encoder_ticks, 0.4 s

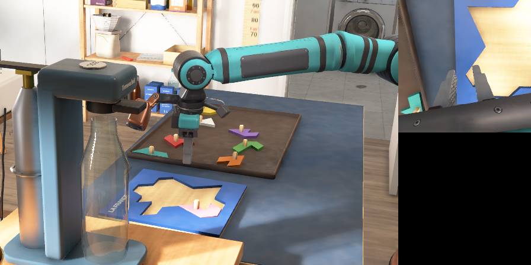R joints -24 32 65 -1 82 15, 893 365 75, 2 -1 -100, -15 99 -2, 27. Camera 612 1732 633, 17 -93 -33, -98 -20 4
1775,2409,2784,2034,2986,2224,27

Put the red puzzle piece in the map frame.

1859,2406,2790,2040,2983,1879,27
